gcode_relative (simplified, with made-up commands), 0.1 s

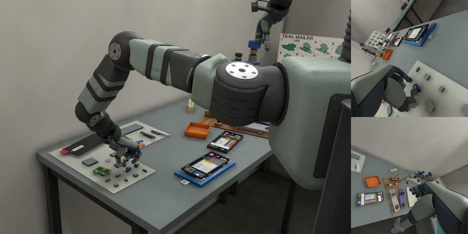R 562 13 403, 0 0 -100, 100 0 0, 81, tips 13 -10 103, 18 89 104, 3 90 105, -11 90 102. L 450 432 26, -1 0 -100, -59 81 0, 11, tips 15 -23 91, 15 -57 92, 6 -37 62, -8 -34 55. Base. Camera -569 402 618, 92 -10 -38, -9 -99 5

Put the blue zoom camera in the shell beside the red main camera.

T2 G91 G1 X0.2 Y-0.2 Z-1.1
